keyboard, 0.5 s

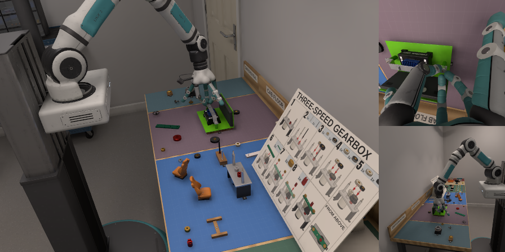R 8 647 1265, 8 98 -17, 67 7 74, 11, tips 0 -13 147, 111 -36 131, 8 11 146, -8 11 146, -113 -36 129. Base. Camera 709, -6 52 85, 99 11 0

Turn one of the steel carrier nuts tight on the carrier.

> a1 f2 x5 thumb 0 1 1 index -1 0 1 middle 0 1 0 ring 5 -7 2
